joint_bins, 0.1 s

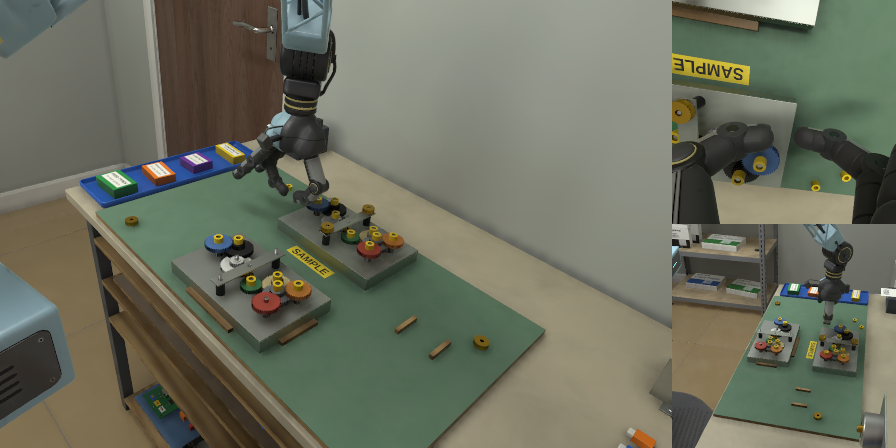R joints 9 54 26 94 -30 43 -54, 747 116 91, -6 1 -100, 8 100 0, 18, tips 0 -22 158, 30 122 160, 0 19 161, -30 122 160. Torso joints 556. Camera 47 -420 596, 72 44 -54, 57 -82 10

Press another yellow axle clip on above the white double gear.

124 136 129 111 129 139 124 31 128 128 128 128 127 129 128 128 128 128 128 128 128
